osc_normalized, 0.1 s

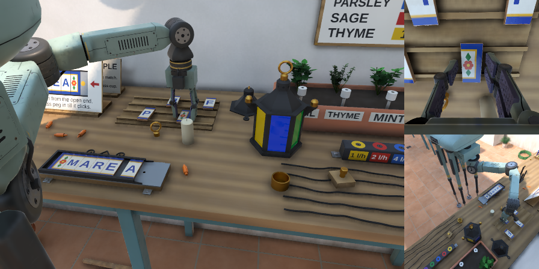R 765 -169 35, 0 0 -100, -7 -100 0, 47. Base. Camera -25 -342 482, 82 12 -55, 13 -99 -3

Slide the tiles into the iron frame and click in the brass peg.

[0.000, 0.000, 0.000, 0.000, 0.000, 0.000, 0.55, 0.000, 0.000, 0.000]
